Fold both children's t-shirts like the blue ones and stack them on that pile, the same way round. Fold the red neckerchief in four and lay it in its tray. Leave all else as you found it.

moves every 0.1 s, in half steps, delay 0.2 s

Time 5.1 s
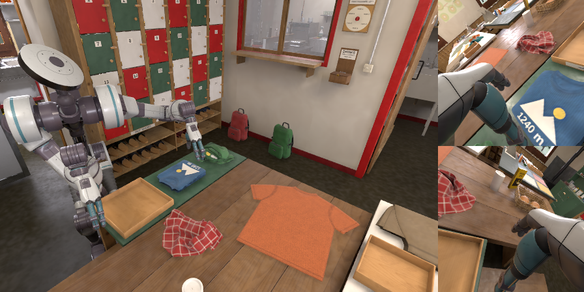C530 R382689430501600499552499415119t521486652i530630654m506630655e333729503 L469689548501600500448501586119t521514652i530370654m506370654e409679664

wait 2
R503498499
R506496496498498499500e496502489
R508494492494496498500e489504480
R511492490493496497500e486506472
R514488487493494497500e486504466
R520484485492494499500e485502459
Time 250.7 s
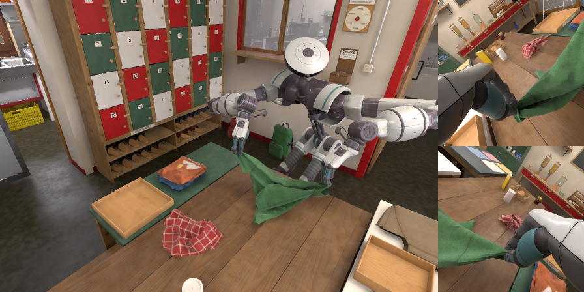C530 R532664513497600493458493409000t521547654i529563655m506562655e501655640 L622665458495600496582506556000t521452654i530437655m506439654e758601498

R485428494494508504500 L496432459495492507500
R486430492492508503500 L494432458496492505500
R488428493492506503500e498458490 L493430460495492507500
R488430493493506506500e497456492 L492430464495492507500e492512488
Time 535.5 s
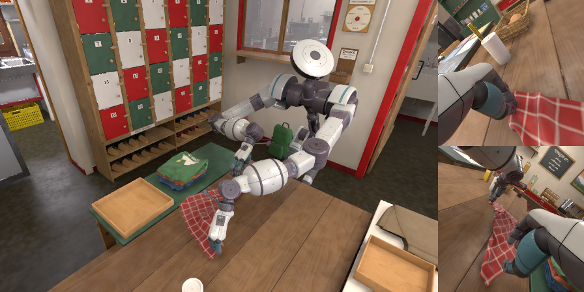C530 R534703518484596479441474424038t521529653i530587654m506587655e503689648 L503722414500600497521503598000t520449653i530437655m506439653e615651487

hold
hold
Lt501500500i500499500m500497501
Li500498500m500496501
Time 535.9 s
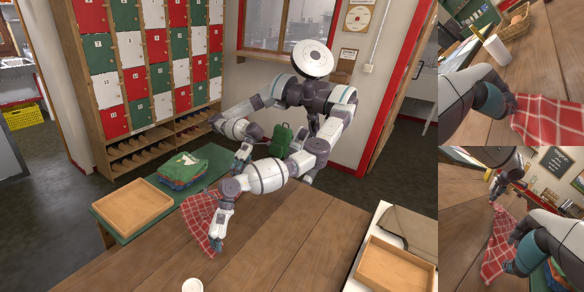C530 R534703518484596479441474424038t521529653i530587654m506587655e503689648 L503720414500600497521503598000t520449653i530437655m506439653e615650487

L498498499500502500500t501506501i500490502m500490502
L497496501500504500500t501517501i500483501m500479503
L497494503500508500500t501524500i500476501m500477501
L497492503500510500500t500521499i500481498m500486498
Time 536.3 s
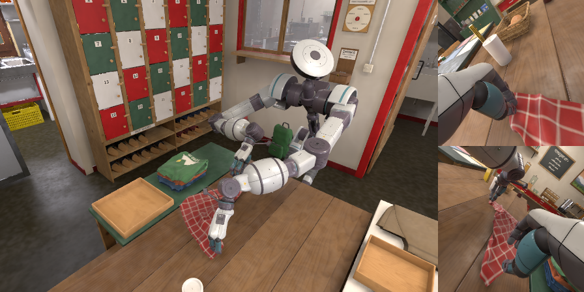C530 R534703518484596479441474424038t521529653i530587654m506587655e503689648 L503720414500600497522503598000t520450654i530435655m506436654e615650487

L495492502500512500500t500512499m500490498
L494492504499516502500
L493496506499516502500
L496498505500516500500
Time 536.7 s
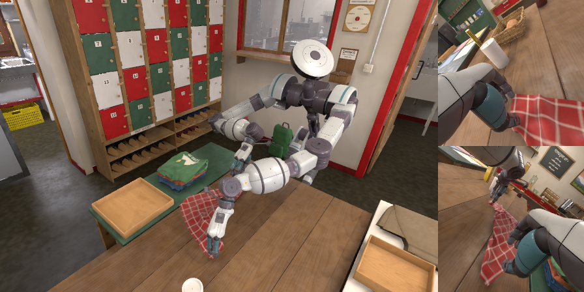C530 R534703518484596479441474424038t521529653i530587654m506587655e503689648 L503718414500600497527503596040t521472654i530411655m506414654e617650485

L496500505502516501500m500499500
L496500505502516501500
L497502503500516500500
L495504502500516500500
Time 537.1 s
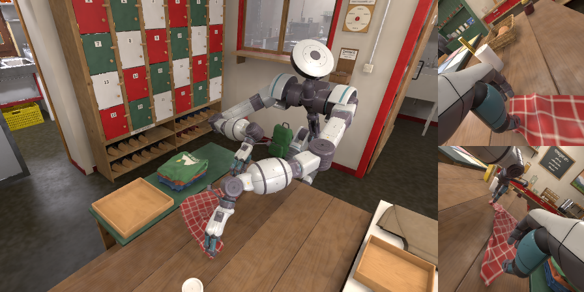C530 R534703518484596479441474424038t521529653i530587654m506587655e503689648 L501717415499600496539504592046t521475653i530409655m506409654e620650483

L497506503500514500500
L497506503502512501500
L499504502501508503500
L499504502499506502500
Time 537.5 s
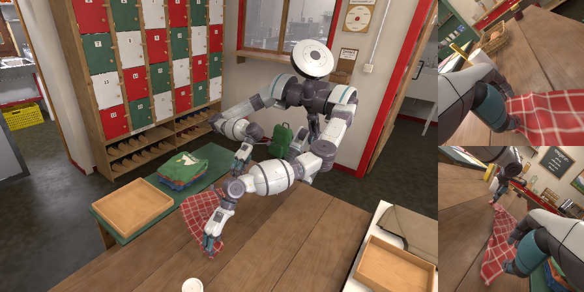C530 R534703518484596479441474424038t521529653i530587654m506587655e503689648 L500718416499600497550503587046t521475653i530409655m506409654e621651482

hold
hold
hold
L500506500
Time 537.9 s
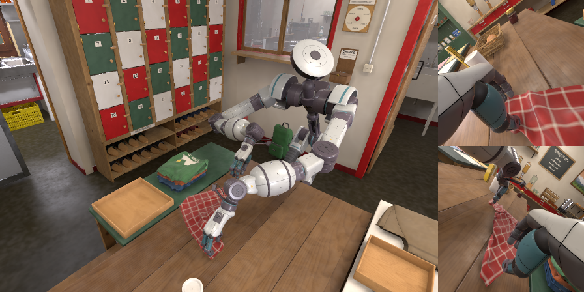C530 R534703518484596479441474424038t521529653i530587654m506587655e503689648 L500719416498600497554504584046t521475653i530409655m506409654e623652482

L501514498
L500520500
L500522500
L500520500
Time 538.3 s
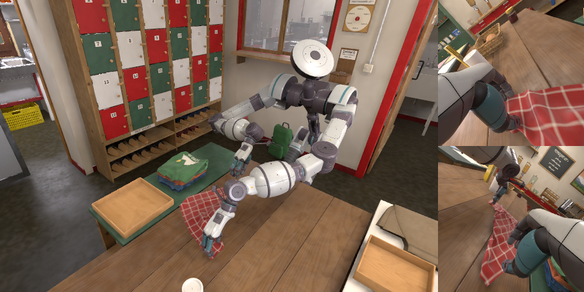C530 R534703518484596479441474424038t521529653i530587654m506587655e503689648 L500721416498600497554504584046t521475653i530409655m506409654e622652482

hold
L501514498
L499512497t501501500
hold
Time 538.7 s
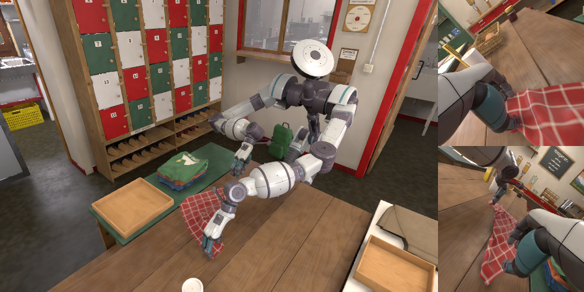C530 R534703518484596479441473424038t521529653i530587654m506587655e503689648 L500722417498600497554503584045t521474653i530409655m506409654e621654483

hold
L500510500t502501500
hold
hold
hold
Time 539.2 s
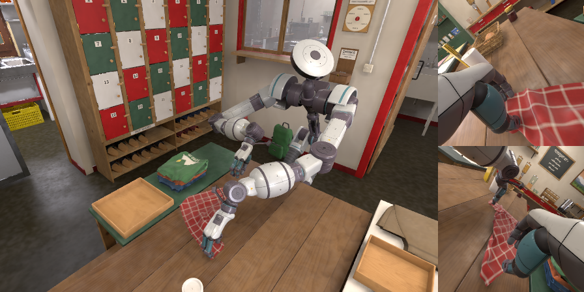C530 R534703518484596479441474424038t521529653i530587654m506587655e503689648 L500722416498600497554503584046t521475653i530409655m506409654e621654483

Lt501498500i500503500m500503500
L500508500t500496500i500505500m500505500
hold
Li500505500m500505500
L499510497t501496500i500505500m500505500
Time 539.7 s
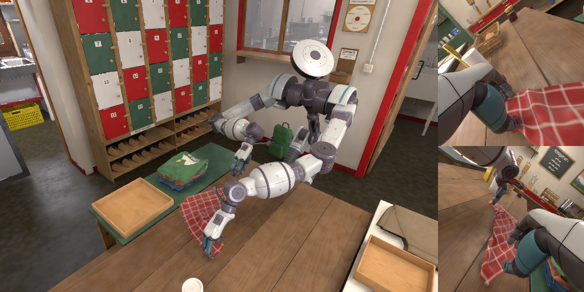C530 R534703518484596479441474424038t521529653i530587654m506587655e503689648 L500722417498600497554503584043t521474653i530411655m506411654e622654483

Li500505500m500505500
R498502499 Li500505500m500505500
Lt501496500i500505500m500505500
Lt501496500i500505500m500505500
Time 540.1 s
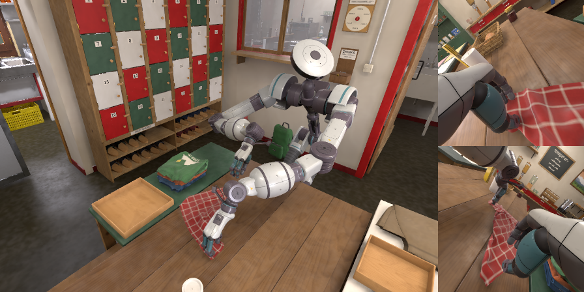C530 R534703518484596479441474424038t521529653i530587654m506587655e503689648 L500722417498600497554503584035t521473653i530417655m506417654e622654483

Lt501495500i500505500m500505500
Lt501495500i500505500m500505500
Lt500495500i500505500m500505500
L501508498t500494500i500505500m500505500
